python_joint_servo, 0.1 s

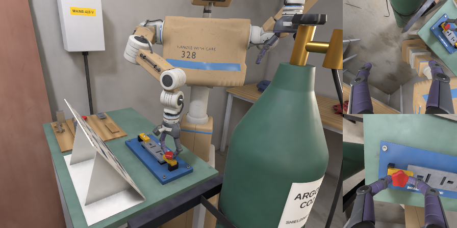R joints 82 -3 -113 65 -66 1 -75, 404 -81 80, 0 0 -100, -59 -81 0, 31, tips 0 -24 145, 0 23 146. L joints -17 146 48 120 -69 52 -107, 295 287 454, 0 0 -100, 0 -100 0, 126, tips 0 75 146, 0 -74 147. Torso joints 665. Base. Camera 1123 41 560, -91 -15 -39, -18 98 4
right.servo_j([1.425, -0.047, -1.966, 1.128, -1.156, 0.026, -1.305])
right.gripper.move(0.031)
right.move_thumb(0.000, -0.024, 0.145)
right.move_index(0.000, 0.023, 0.146)
left.servo_j([-0.297, 2.551, 0.839, 2.089, -1.203, 0.906, -1.860])
left.gripper.move(0.126)
left.move_thumb(0.000, 0.075, 0.146)
left.move_index(0.000, -0.074, 0.147)
torso.move(0.665)
base.move(0.000, 0.000, 0.000)

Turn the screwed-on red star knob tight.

right.servo_j([1.368, -0.035, -1.846, 1.078, -1.239, -0.058, -0.858])
right.gripper.move(0.016)
right.move_thumb(0.000, 0.004, 0.133)
right.move_index(0.000, -0.017, 0.124)
